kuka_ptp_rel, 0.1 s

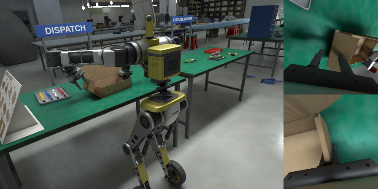R joints 86 31 -111 100 68 -63 74, 469 -114 18, 25 1 -97, 4 -100 0, 9. L joints 96 63 -110 95 118 -61 24, 454 253 108, 2 -47 -88, 3 -88 47, 50. Torso joints 383. Base. Camera -733 777 552, 68 -61 -40, -68 -73 -4

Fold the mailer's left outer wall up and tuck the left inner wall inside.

R: PTP_REL {A1 -0.01, A2 0.05, A3 -0.01, A4 0.03, A5 -0.02, A6 0.03, A7 0.00}
R: GRIP(0.4)
L: PTP_REL {A1 0.01, A2 -0.11, A3 0.04, A4 0.00, A5 -0.04, A6 0.01, A7 0.14}
L: GRIP(49.8)
